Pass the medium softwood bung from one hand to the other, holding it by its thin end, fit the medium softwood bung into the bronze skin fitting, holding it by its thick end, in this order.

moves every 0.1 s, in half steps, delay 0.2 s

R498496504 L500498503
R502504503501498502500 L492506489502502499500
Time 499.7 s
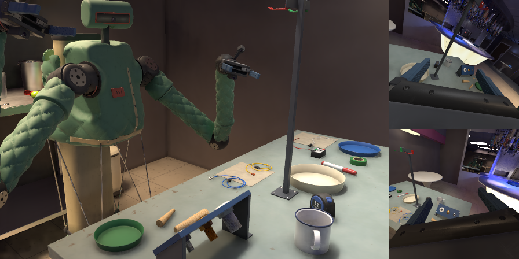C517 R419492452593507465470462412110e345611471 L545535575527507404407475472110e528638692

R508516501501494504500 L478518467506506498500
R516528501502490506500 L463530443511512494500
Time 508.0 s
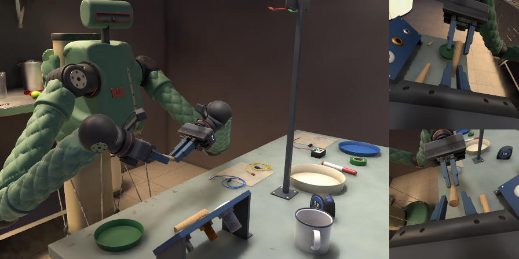C517 R475583470561552561571500429034e349626481 L482586477438546436428500569012e517621623

hold
hold
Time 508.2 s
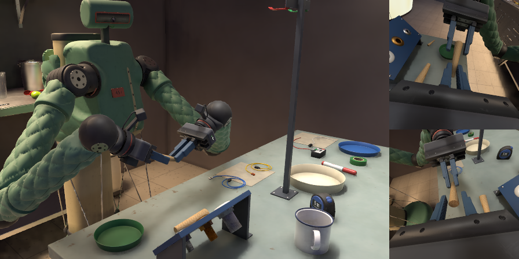C517 R475583470561551561571500429024e349627481 L482586477438546436428500569012e517621623

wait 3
L500496503500500500533
hold
hold
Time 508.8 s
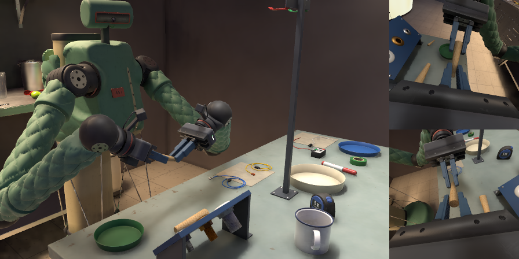C517 R475583470561551561571500429021e349627481 L482586477438546436428500569012e517621623

hold
hold
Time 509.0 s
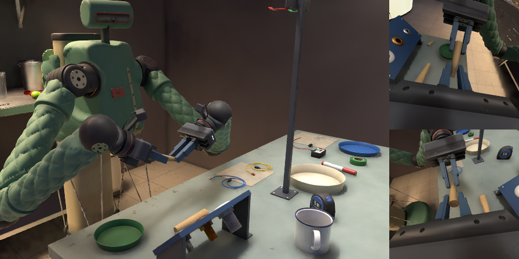C517 R475583470561551561571500429021e349627481 L482586477438546436428500569027e517620623

hold
R499494498500502500500 L506490511
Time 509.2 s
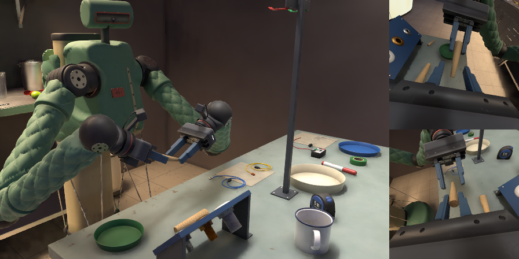C517 R475583470561552561571500429021e349627481 L482586477438546436428500569045e517620623

R496490488498504501500 L519480526
R497486480498512504500 L533472538500498497500
R504486475499524508500 L538468544501496494500
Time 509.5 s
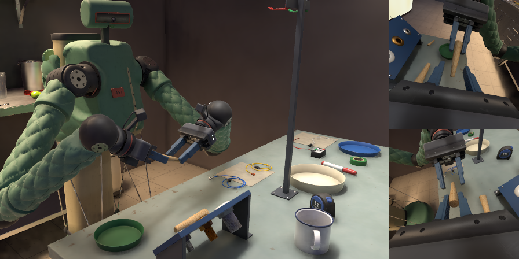C517 R475583469561551560570500429021e349626481 L483585477438546436428500569045e518620623

R507488470500534510500e490490493 L542466546504494492500
R509490468500536510500e491490494 L543468548507494490500
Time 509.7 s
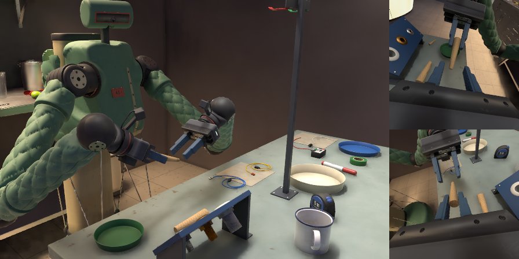C517 R475582467562553558568501427021e348625480 L486583481439546436427500569045e520619626

R512492469498536511500e491486492 L543468548508492487500
R512490469498536511500 L545468547508490487500
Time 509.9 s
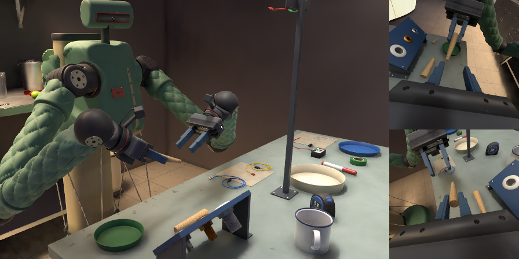C517 R476581464567555550558503419021e346623479 L491580486442549435426502567045e524617630

R513492470498536511500 L545470547508492487500
R513494470498534511500 L542470546508492487500e530470520
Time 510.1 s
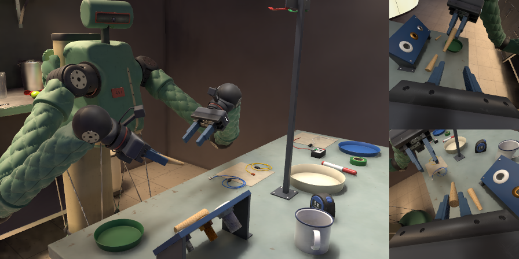C517 R477580460570558541547506412021e345622478 L496576490446553435424503565045e529614633

R513494468498534511500 L531476534504494489500
R513494470499534508500 L515486516
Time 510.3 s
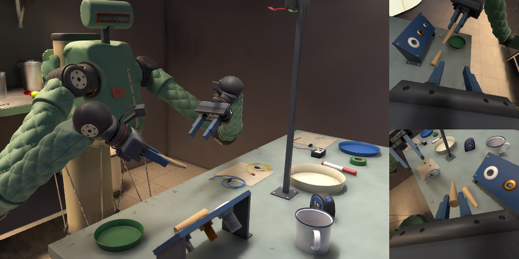C517 R479580457573561532535507407021e344619476 L501574495451558434422505562045e533610637

R513496470497536510500 L502494506502500499500
R512496469498536511500
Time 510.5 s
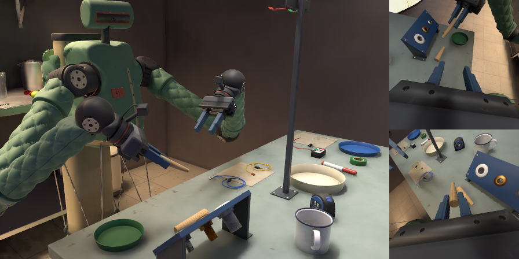C517 R480580453573564522522508403021e343616475 L505571499456561434421508560045e536608639

R513496470498536511500e520482487
R514498472498534511500
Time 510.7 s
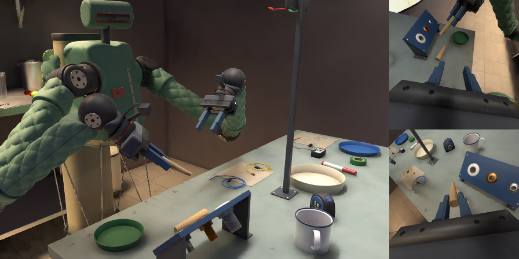C517 R482580449573567512509508401021e343614473 L505571499456561435421508560045e537608639

R514500472498534511500
R511502472498536511500
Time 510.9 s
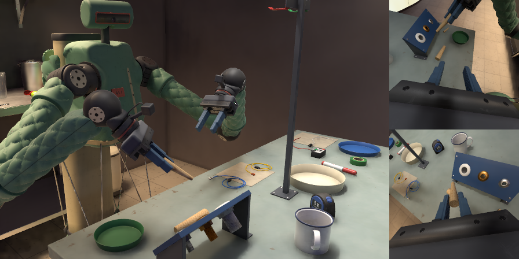C517 R483580446571570503496508400021e344611472 L505571499456562435421508560045e537607639

R512502473498536511500
R514504475498534511500
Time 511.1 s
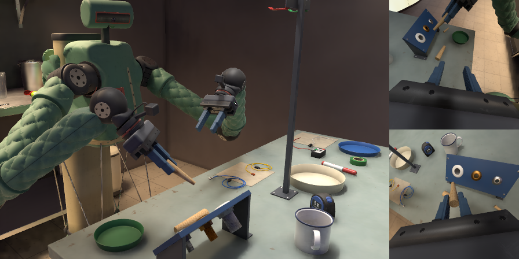C517 R485580442568573494483507402021e346609470 L505571499456562435421508561045e537607639

R514508475498534511500 L500496503
R512510476498536511500
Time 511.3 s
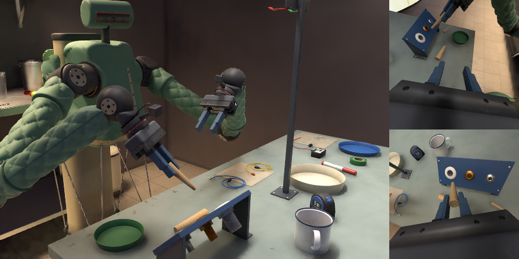C517 R486581439563576485470506405021e348607469 L505571499456562435421508561045e537607639

R511510482499534508500
R511508484499528508500
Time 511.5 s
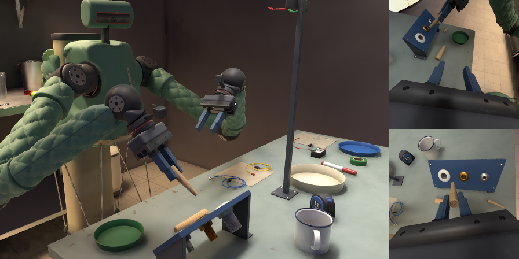C517 R488582436558578477458504409021e351606467 L505571499456562435421508561045e537607639

R508508487499522508500
R506506491499516506500
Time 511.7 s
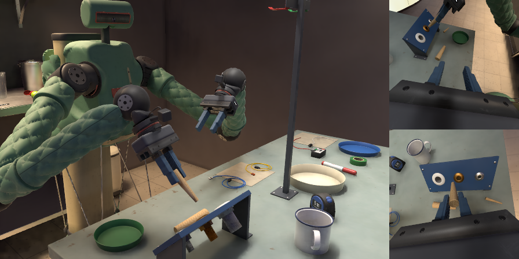C517 R489584434552580470446503416021e355605467 L505571499456562435421508561045e537607639

R503504498
R501500502500504500500
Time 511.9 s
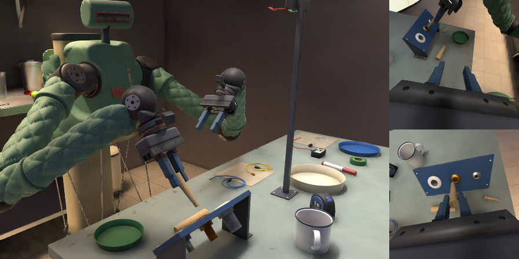C517 R490585432546582466439501421021e358605466 L505571499456562435421508561045e537607639

R500498503e514512505
hold
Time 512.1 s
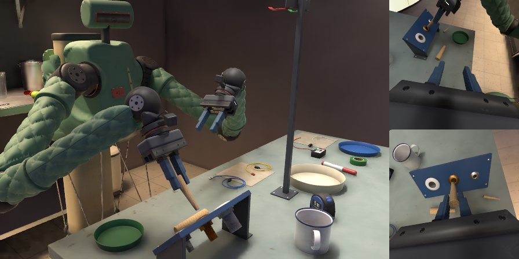C517 R491586431544582464437500423021e359605466 L505571499456562435421508561045e537607639

hold
hold
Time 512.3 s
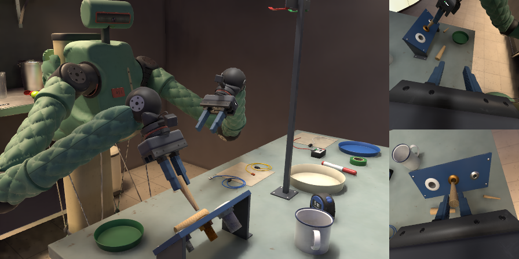C517 R491586431544582464436500423021e360606466 L505571499456562435421508561045e537607639

hold
hold
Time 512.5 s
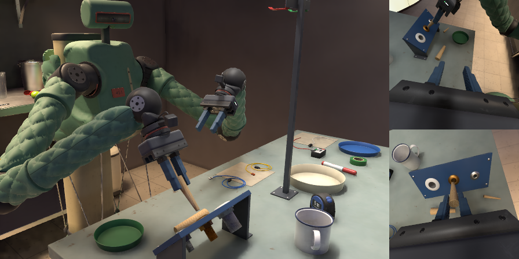C517 R491586431544582464436500423021e360606466 L505571499456562435421508561045e537607639

hold
R498496501
hold
L497496502
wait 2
R504504495
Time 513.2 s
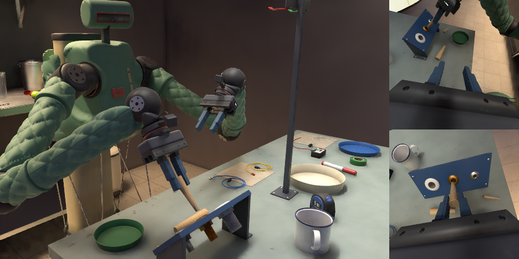C517 R491586431544582464436500423021e360606466 L505571499456562435421508561045e537607639

R510514487
R514522485498500501500
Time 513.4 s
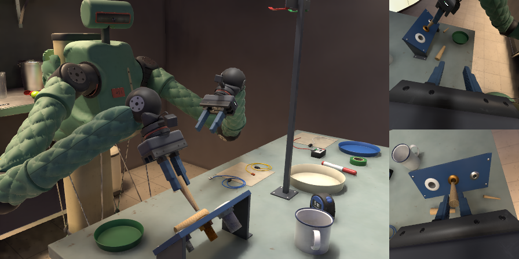C517 R491586431544582464436500423021e360606466 L505571499456562435421508561045e537607639

R516522485
R518522487
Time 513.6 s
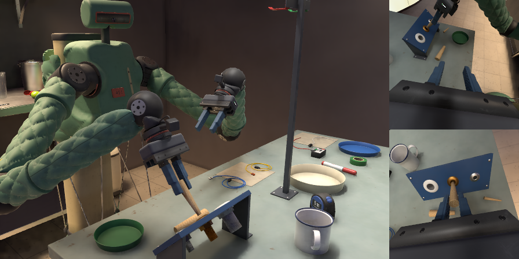C517 R492589429544582464436500423021e361606467 L505571499456562435421508561045e537607639

R520522487
R519520488
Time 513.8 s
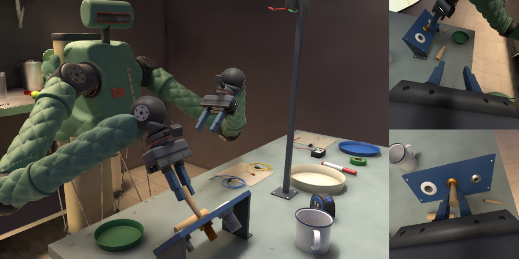C517 R494592427543582463436499423021e362607467 L505571499456562435421508561045e537607639

R516518488
R513512490
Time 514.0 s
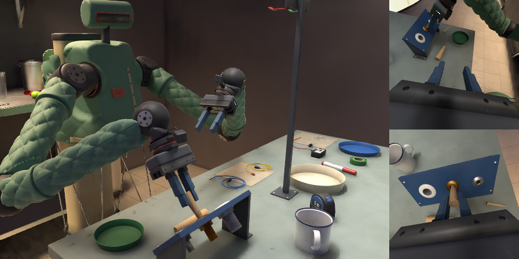C517 R496594425543582463436499423021e363608467 L505571499456562435421508561045e537607639

R510508493
R506506495
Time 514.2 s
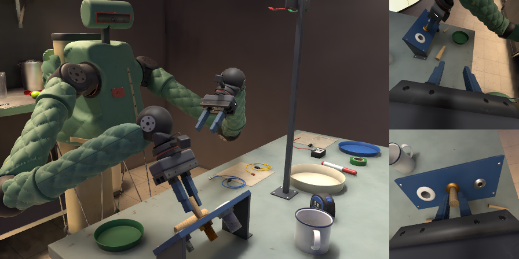C517 R498597424543582463436499423020e364609468 L505571499456562435421508561045e537607639

R508512494
R510514493
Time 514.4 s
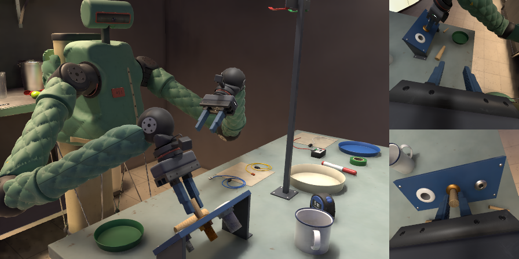C517 R499597423543582463436499423021e365609468 L505571500456562435421508561045e537607639

R511514492
hold
